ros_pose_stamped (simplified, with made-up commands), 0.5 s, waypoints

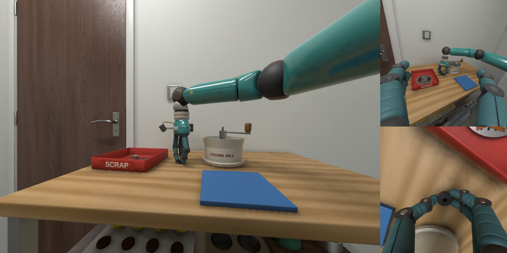R 626 -211 20, 0 0 -100, 100 -2 0, 21, tips 0 -19 145, 12 19 146, -12 20 147. L 440 179 318, 48 -87 -7, -87 -49 8, 126, tips 0 75 145, 12 -74 147, -12 -74 147. Base. Head -25 0. Camera 179 -38 142, 91 -42 0, -42 -91 0
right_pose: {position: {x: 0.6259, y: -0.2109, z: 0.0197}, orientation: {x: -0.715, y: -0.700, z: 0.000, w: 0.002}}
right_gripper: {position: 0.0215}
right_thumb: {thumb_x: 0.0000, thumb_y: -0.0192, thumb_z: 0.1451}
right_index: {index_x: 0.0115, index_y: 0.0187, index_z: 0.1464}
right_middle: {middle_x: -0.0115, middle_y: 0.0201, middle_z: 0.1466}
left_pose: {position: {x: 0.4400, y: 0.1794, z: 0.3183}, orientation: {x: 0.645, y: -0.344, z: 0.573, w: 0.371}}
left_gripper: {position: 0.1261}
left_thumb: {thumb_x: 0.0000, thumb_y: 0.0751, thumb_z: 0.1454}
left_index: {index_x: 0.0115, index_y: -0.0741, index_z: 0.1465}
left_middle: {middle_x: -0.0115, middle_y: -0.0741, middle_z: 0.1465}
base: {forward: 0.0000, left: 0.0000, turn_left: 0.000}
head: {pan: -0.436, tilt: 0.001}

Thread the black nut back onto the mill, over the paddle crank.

right_pose: {position: {x: 0.6259, y: -0.2109, z: 0.0435}, orientation: {x: -0.715, y: -0.700, z: 0.000, w: 0.001}}
right_gripper: {position: 0.0052}
right_thumb: {thumb_x: 0.0000, thumb_y: -0.0037, thumb_z: 0.1390}
right_index: {index_x: 0.0115, index_y: 0.0062, index_z: 0.1421}
right_middle: {middle_x: -0.0115, middle_y: 0.0078, middle_z: 0.1423}
base: {forward: -0.0001, left: 0.0000, turn_left: 0.000}
head: {pan: -0.436, tilt: 0.000}
